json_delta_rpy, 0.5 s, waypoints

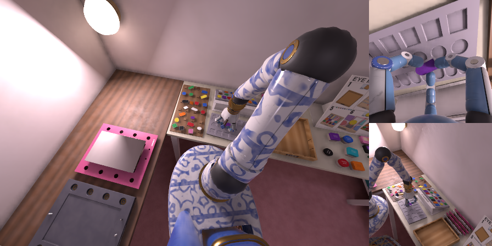R 357 -122 32, 0 0 -100, 94 34 0, 24, tips 0 -22 133, 15 8 132, -18 11 133. Base. Camera 6 145 720, 49 -4 -87, -9 -100 0

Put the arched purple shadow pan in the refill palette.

{"arm": {"position": {"x": -12.7, "y": -66.9, "z": -1.2}, "rotation": {"roll": 0.3, "pitch": 0.1, "yaw": 42.9}, "grip": 0.07, "thumb": {"thumb_x": 0.0, "thumb_y": 5.5, "thumb_z": -2.7}, "index": {"index_x": -1.0, "index_y": -0.9, "index_z": -0.5}, "middle": {"middle_x": 6.2, "middle_y": -8.6, "middle_z": -5.1}}, "base": {"forward": 0.1, "left": -0.1, "turn_left": 0.0}}
